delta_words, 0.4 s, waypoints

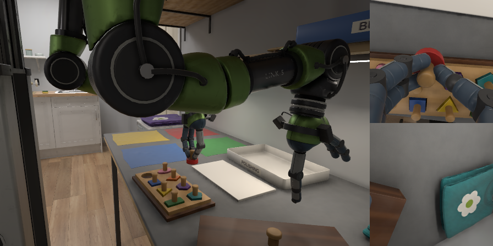R 287 200 455, 43 88 21, 79 -48 38, 126, tips 0 -75 146, 12 74 147, -12 74 147. L 30 244 704, -1 100 1, 48 1 -87, 4, tips 0 10 145, 12 -9 146, -12 -13 146. Base. Camera 1147, 0 20 98, 100 -1 0

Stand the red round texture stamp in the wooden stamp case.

R right 0 L left 134 down 6 away 6 tipaway 1 ccw 2 tipleft 1 close 4t500494498i500504499m500508497
